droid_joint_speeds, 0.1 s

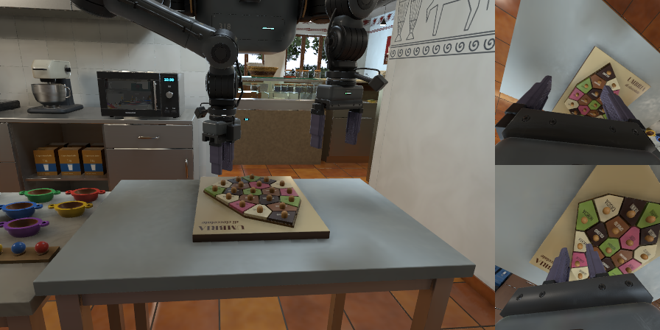R joints 81 22 -113 109 -68 -16 125, 359 -84 114, 1 0 -100, -77 64 0, 33. L joints 96 34 -112 107 -71 -1 4, 444 170 205, 0 0 -100, 37 -93 0, 94. Torso joints 667. Base. Camera 1106 -99 349, -95 10 -29, 10 99 3

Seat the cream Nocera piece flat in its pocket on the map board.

[0.50, 0.22, -0.06, 0.55, -0.05, 0.31, 0.29, 0.23, 0.01, 0.01, 0.00, 0.00, -0.01, 0.01, 0.00, 0.00, -0.005, 0.000, 0.000, 0.00]
